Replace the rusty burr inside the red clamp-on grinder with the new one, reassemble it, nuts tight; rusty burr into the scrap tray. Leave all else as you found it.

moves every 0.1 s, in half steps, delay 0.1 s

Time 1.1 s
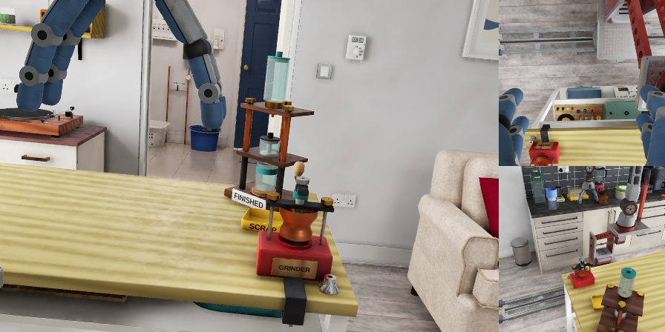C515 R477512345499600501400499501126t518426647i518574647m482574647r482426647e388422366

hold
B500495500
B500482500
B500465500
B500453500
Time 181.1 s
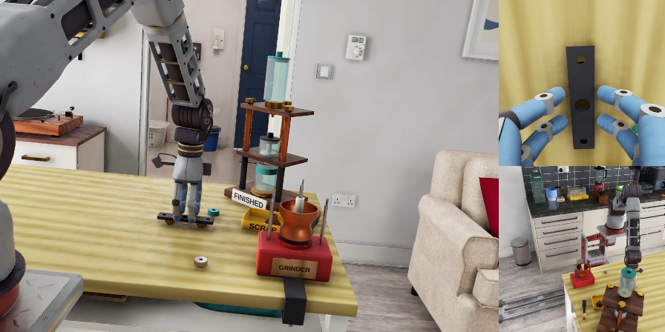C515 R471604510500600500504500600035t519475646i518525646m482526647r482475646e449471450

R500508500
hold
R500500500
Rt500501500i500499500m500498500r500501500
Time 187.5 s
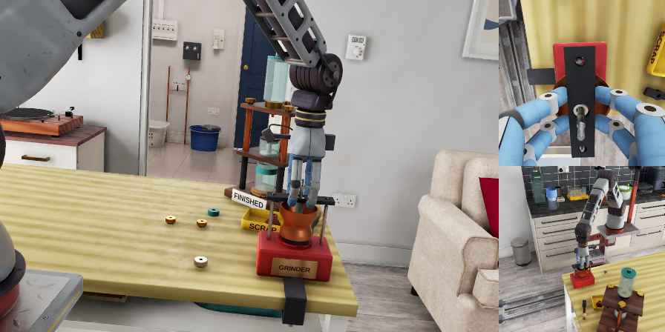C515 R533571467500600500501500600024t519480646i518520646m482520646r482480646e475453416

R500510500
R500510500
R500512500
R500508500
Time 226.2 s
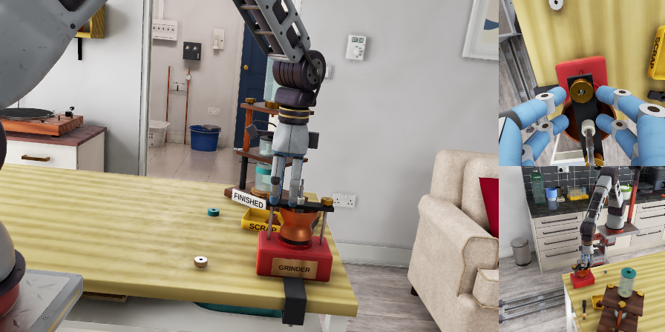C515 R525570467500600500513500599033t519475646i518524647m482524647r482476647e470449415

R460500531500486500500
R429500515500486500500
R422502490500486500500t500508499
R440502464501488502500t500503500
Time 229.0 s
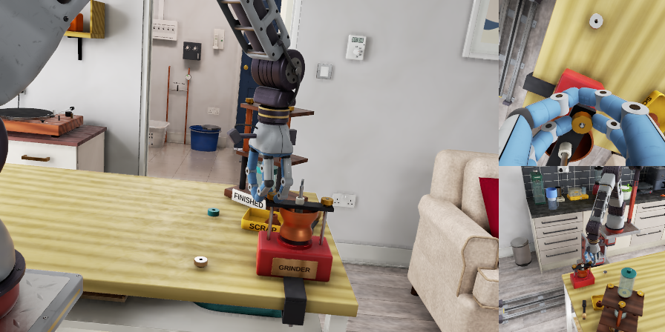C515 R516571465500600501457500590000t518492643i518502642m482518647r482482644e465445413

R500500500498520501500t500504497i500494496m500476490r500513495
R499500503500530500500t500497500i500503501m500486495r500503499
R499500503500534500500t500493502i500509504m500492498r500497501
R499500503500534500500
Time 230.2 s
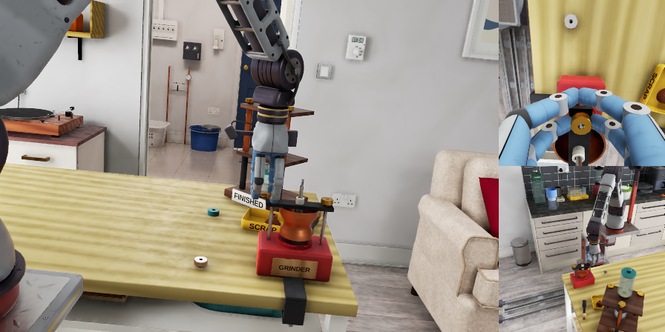C515 R515571467500600501493499600000t518492642i518502641m482516646r482482645e465446414

Rt500492502i500510504m500494498r500498500
Rr500498501
Rt500495502m500495498
Rt500496502i500506502m500498499r500499501
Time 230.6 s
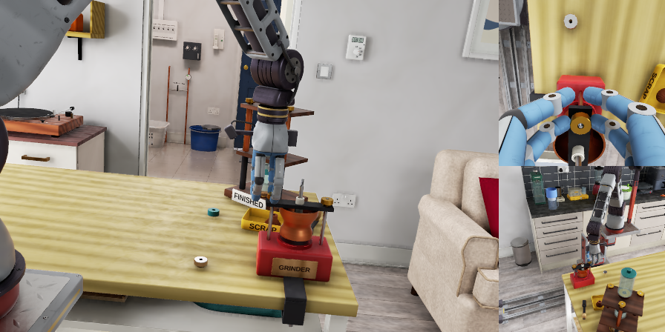C515 R515571467500600501493499600011t518484644i518511645m482516647r482479646e465446414

R501498497t500493502i500511502m500504500r500498501
Rt500491502i500514502m500508500r500497501
Ri500511501
Rt500496500
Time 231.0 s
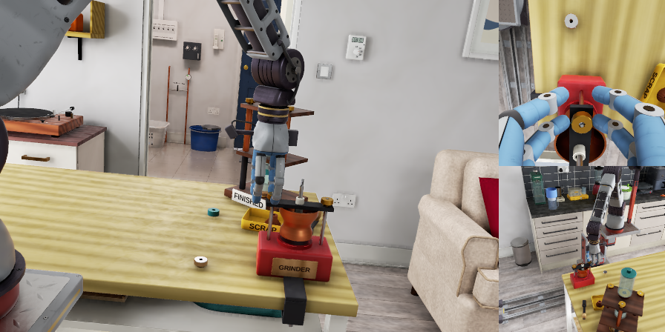C515 R515571466500600500493500600032t518476647i518523647m482522647r482476647e465446414

Ri500502500
R498496501
R498484501
R500468500498498501500t500501500i500499500
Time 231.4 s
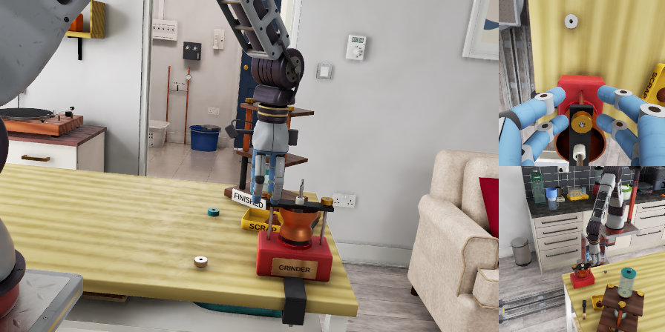C515 R515569466500600500493500600035t518474646i518525647m482524647r482476647e464445414

R504446501498488501500
R511432500500476500500
R522430501500468500500
R533442503500462500500
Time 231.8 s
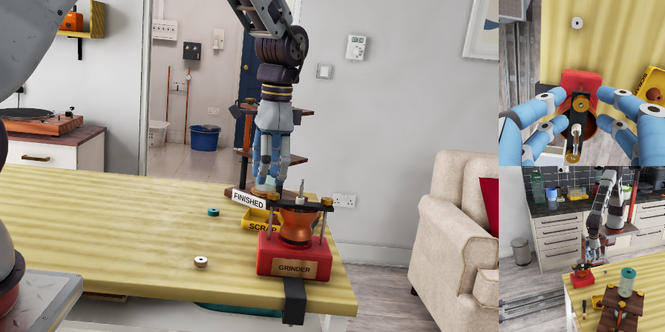C515 R517557467500600500479500598033t518475646i518525647m482525647r482476647e462442410

R549458506500458500500
R560472506499458498500
R574490510497456499500
R582502509500454500500
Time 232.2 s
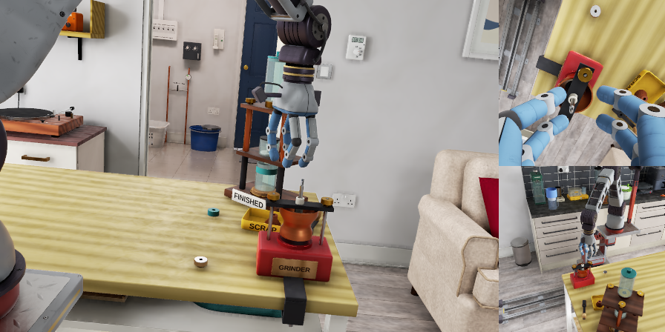C515 R527550468500600500454500589033t518475646i518525647m482525647r482476647e464443410

R586518509500454500500
R579526508500456500500
R565540509499460498500
R549550506499462498500
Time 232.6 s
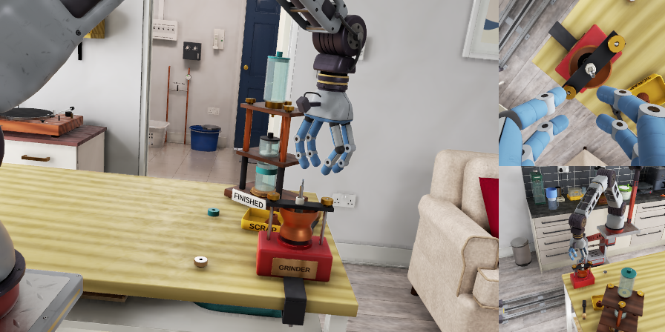C515 R545556470500600500426500567033t518475646i518525647m482525647r482476647e478455415

R529558504499466498500
R516560503500472500500
R506548500502484499500
R502534499t500501500i500497500m500497500r500502500
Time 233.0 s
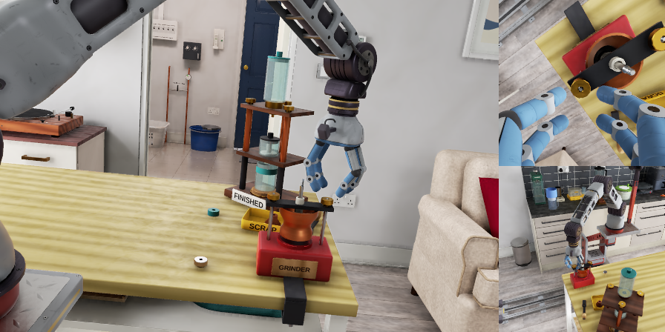C515 R550567470500600500414500551033t518475646i518525647m482525647r482476647e483461418

R500522500t500505500i500494500m500494500r500506500
R500516500t500508500i500491500m500491500r500509500
R500508500t500511500i500489500m500489500r500511500
Rt500509501i500499500m500494500r500505500
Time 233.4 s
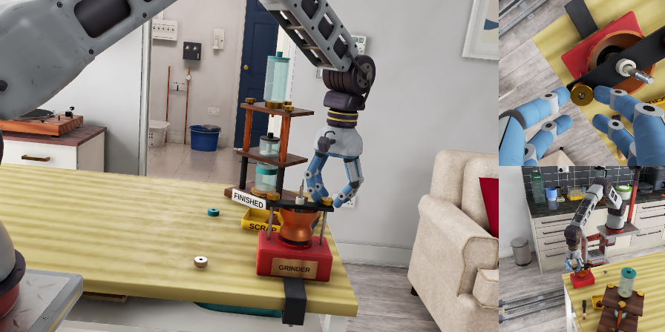C515 R550571470500600500414500551022t518482647i518519648m482517647r482483647e484462418

Rt500499500i500500499m500494500r500506500
Rt500508496i500485494m500490495r500510495
Rt500520490i500467484m500474486r500527486
Rt500531483i500455473m500463474r500537474
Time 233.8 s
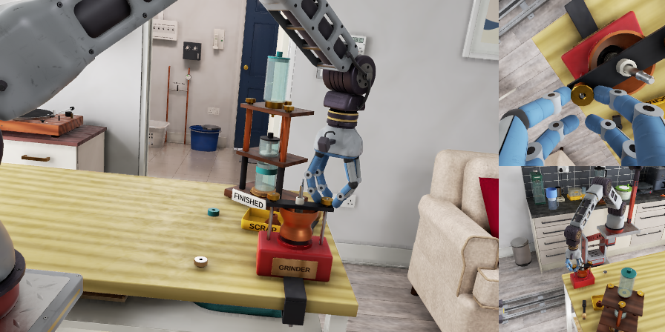C515 R550571470500600500414500551021t519482647i518519647m482508645r482491645e484463418

Rt500533481i500454470m500466475r500533475
Rt500533481i500454470r500533476
hold
hold
R502500499500512500500
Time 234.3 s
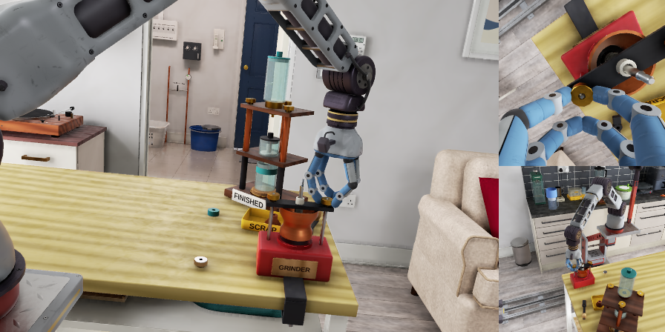C515 R550571470500600500414500551018t519484646i518517646m482505642r482495642e484463418

R503500497500526500500
R503500497500534500500
R503498497500534500500
R505500496500534500500
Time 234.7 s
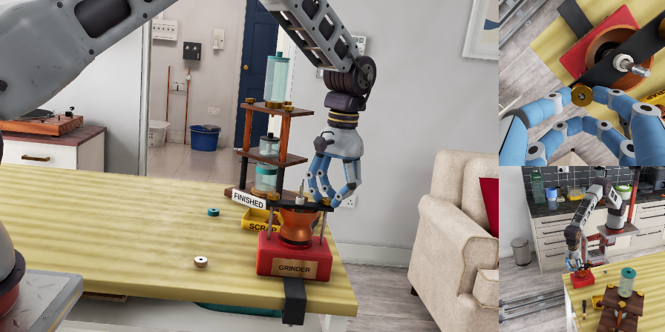C515 R550571470500600500424500566017t518484646i518517646m482505642r482495642e484463418

R505500496500534500500
R503498497500532500500
R503498497500532500500
R503500497500534500500
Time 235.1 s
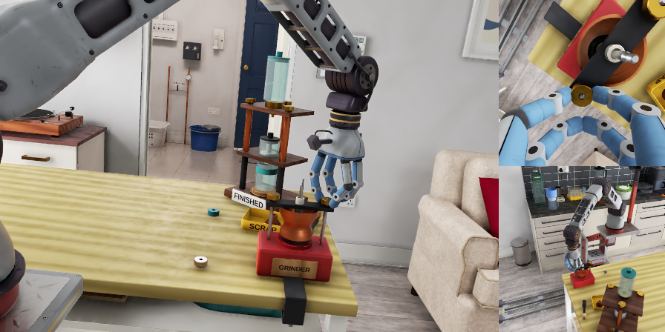C515 R551571469500600500442500581017t518484646i518517646m482505642r482495642e485463418

R502500495500534500500
R502498495500534500500
R502498495500534500500
R502500495500534500500
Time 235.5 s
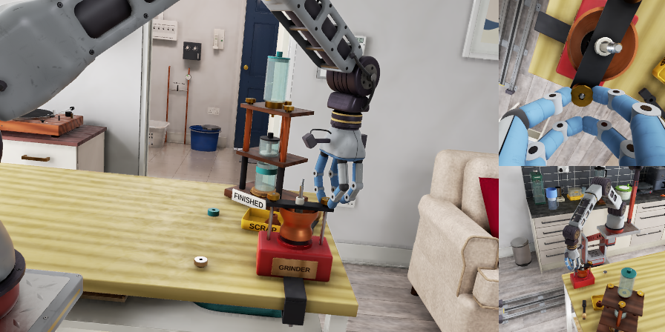C515 R551571468500600500463500593017t518484646i518517646m482505642r482495642e485463417

R502500495500532500500
R501498496500532500500
R501498496500534500500
R501500496500534500500
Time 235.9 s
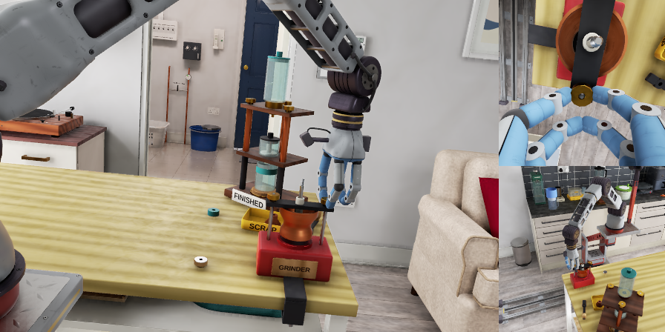C515 R552571467500600500486500599017t518484646i518517646m482505642r482495642e485462417

R501500496500534500500
R501500496500534500500
R501500496501532502500
R501498496501524502500
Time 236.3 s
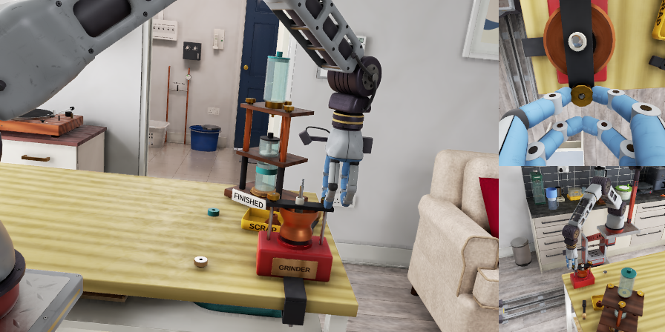C515 R552571466500600499510501599017t518484646i518517646m482505642r482495642e485462416

R501498497500516500500
R499498498500512500500
R499500498500512500500
R501500497500512500500
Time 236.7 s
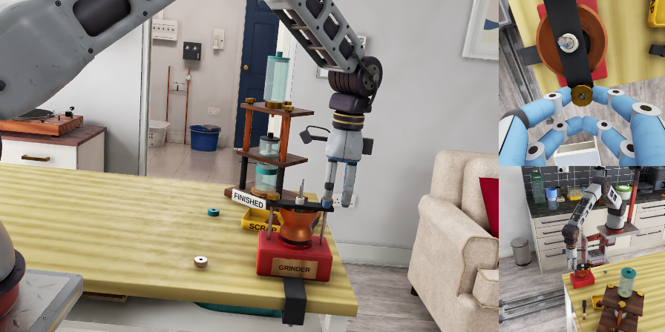C515 R552571465500600500522500598017t518484646i518517646m482505642r482495642e485462416

R502498499500512500500
R500498500500512500500
R499500498502512499500
R499500498502512499500
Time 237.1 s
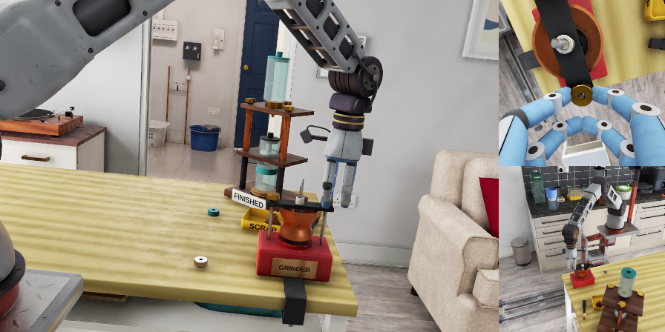C515 R551571465500600499529501596017t518484646i518517646m482505642r482495642e485462416

R501498497500512500500
R502498499500512500500
R500500500500512500500
R499498498500520500500
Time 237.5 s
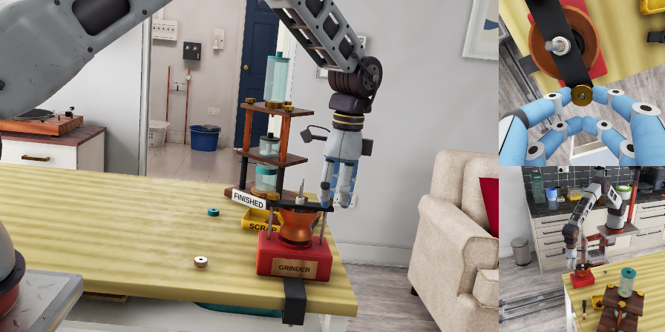C515 R551571465500600500537500593017t518484646i518517646m482505642r482495642e485461415

R499498496500528500500
R499500496500526500500
R499500498500518500500
R500498500500512500500
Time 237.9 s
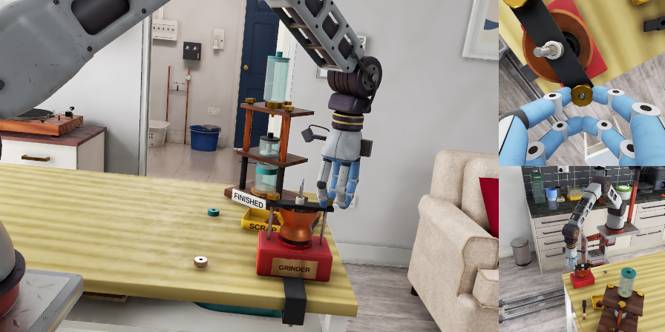C515 R551571464500600500550500586017t518484646i518517646m482505642r482495642e484461415

R502498499500512500500
R501500497500512500500
R499500498502512499500
R500498500502512499500
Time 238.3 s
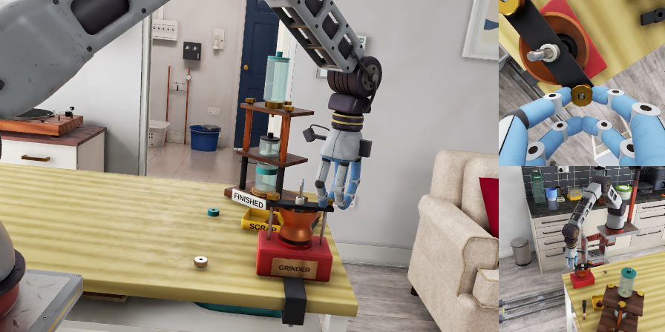C515 R551571464500600500558500581017t518484646i518517646m482505642r482495642e484460415

R500498500500512500500
R500500500500512500500t501533480i499455471
R499498498500512500500
R500500500500498500500
